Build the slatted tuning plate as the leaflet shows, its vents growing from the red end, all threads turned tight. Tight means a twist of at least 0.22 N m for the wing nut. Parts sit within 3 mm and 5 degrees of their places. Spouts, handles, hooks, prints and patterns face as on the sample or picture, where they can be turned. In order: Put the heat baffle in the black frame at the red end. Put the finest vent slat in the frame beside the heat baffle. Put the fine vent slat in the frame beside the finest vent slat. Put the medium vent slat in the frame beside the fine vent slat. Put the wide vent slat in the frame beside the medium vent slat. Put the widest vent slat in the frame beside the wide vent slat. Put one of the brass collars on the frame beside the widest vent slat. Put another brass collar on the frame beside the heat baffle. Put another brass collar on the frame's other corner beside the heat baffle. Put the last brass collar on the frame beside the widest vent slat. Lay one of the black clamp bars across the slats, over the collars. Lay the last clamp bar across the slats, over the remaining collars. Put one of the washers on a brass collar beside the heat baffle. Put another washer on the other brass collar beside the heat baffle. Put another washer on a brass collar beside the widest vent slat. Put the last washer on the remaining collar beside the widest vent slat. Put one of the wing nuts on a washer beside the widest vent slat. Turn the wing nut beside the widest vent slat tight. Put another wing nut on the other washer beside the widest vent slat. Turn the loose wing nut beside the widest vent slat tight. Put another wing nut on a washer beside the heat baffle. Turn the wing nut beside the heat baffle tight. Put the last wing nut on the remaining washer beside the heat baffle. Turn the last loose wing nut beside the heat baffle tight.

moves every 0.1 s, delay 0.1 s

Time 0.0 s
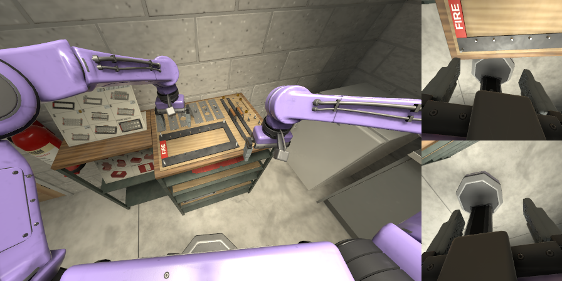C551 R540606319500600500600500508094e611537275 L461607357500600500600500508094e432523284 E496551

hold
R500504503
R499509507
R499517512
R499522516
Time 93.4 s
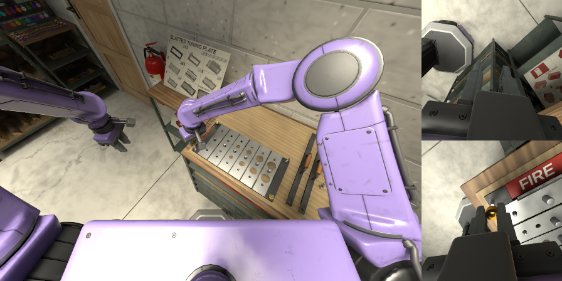C558 R478640336492599511581500558019e543536300 L409630324500600499503501600028e418511271 E500558

R501507499
R501513498
R501517498
R501515499e496509504
R500512500e498508504
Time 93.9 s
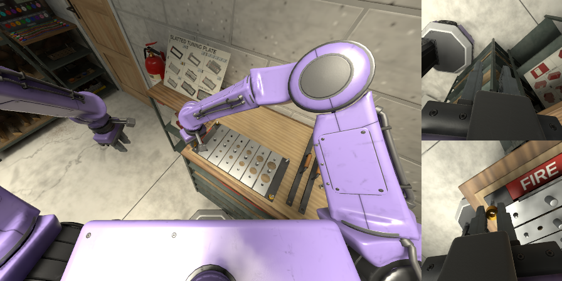C558 R478644335492599511581500558019e542538301 L409630324500600499503501600028e418511271 E500558

R500510500
R500508500
R501509500
R501513500
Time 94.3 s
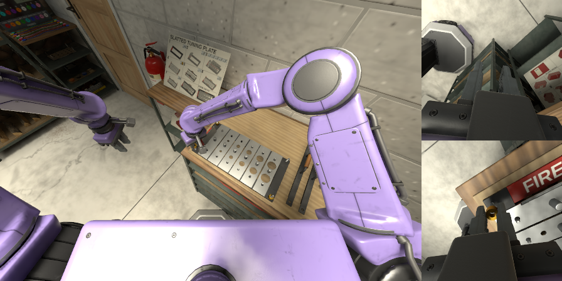C558 R478647335492599511581500558019e542540302 L409630324500600499503501600028e418511271 E500558

R500517500
R500517499
R500513500
R500508500
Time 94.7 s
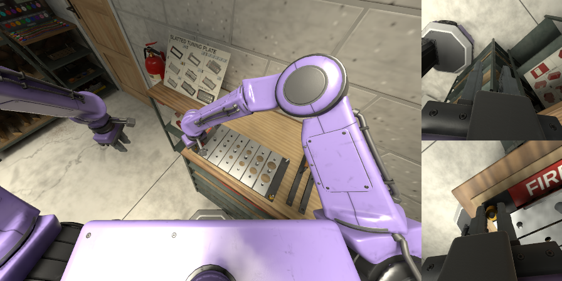C558 R478653335492599511581500558019e539543303 L409630324500600499503501600028e418511271 E500558

hold
hold
hold
R500500500500500500510
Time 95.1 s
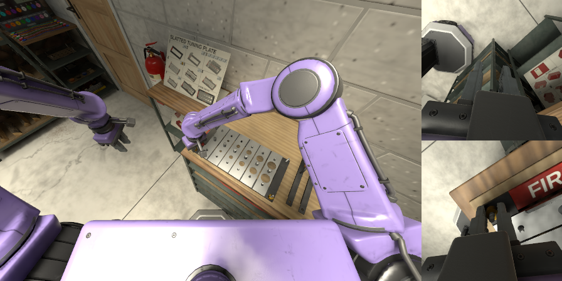C558 R478654335492599511581500558019e539543303 L409630324500600499503501600028e418511271 E500558

hold
hold
hold
R500495500
R501488500
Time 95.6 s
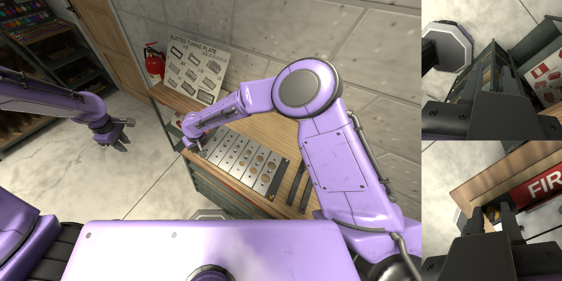C558 R478654335492599511581500558029e539543303 L409630324500600499503501600028e418511271 E500558

R505476500500501500505
R513466499500502499500e519479494
R527464499500504499500
R544470499499507499500
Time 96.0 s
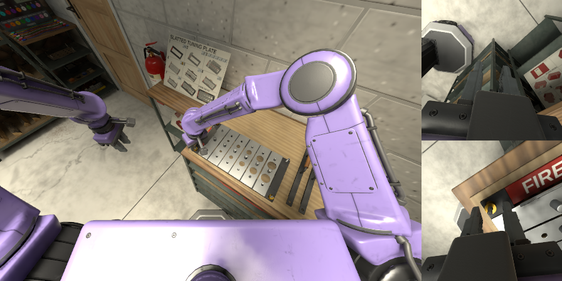C558 R481646335493599511582499557034e545536301 L409630324500600499503501600028e418511271 E500558

R559482499498509499500
R566492499498510499500
R568498499498510499500e545485490
R568500499498510499500e545489489
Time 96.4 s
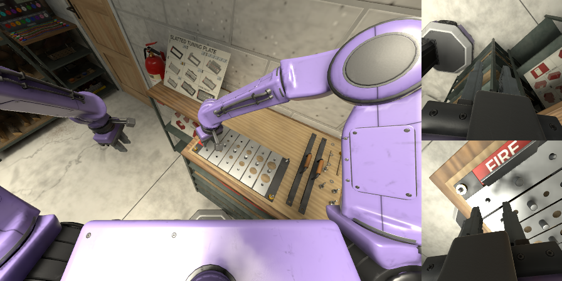C558 R497639335494599511587500549034e555529298 L409630324500600499503501600028e418511271 E500558

R568500499498510499500e546491487
R569501498499510499500e543492485
R569501498499510499500e543494483
R569501498498510499500e542496482
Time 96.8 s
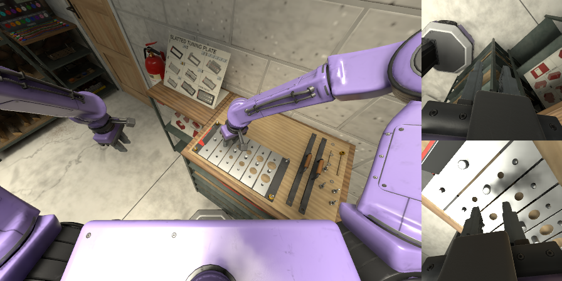C558 R524639335496599510593500537034e576525292 L409630324500600499503501600028e418511271 E500558

R569500499498510499500e542499480
R569500499498510499500e541501478
R569501499498510499500e540503477
R569501499498510499500e538505476
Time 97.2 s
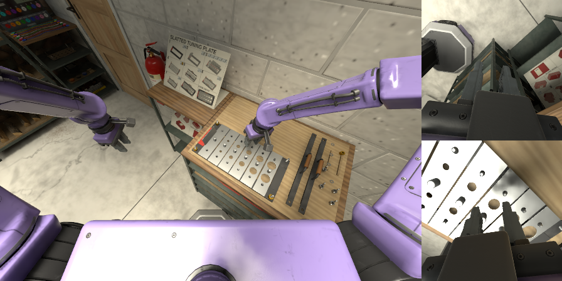C558 R548639334497600508597501526034e591525284 L409630324500600499503501600028e418511271 E500558

R569501498499510499500e537506474
R569500498499511498500e534508474
R569500499499511498500
R569500499498510499500
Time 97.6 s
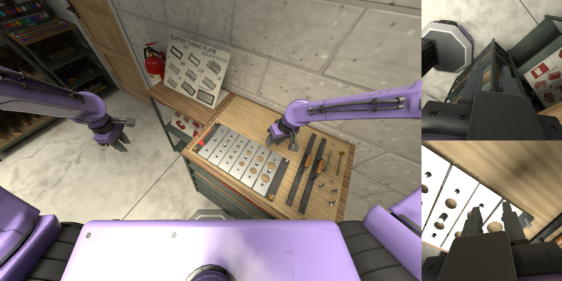C558 R572639334499600507599500513034e604528275 L409630324500600499503501600028e418511271 E500558

R569501499498510499500e526512477
R569501499498510499500e524513478
R569501499498510499500e522514480
R569500499498510499500e519514482
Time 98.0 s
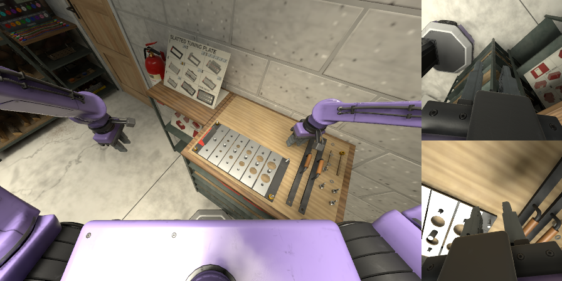C558 R596639334499600505600501501034e613533267 L409630324500600499503501600028e418511271 E500558

R569500498498511499500e517514485
R569500498499511499500e514514488
R569500499499511499500e513516492
R569500499499510499500e512518495
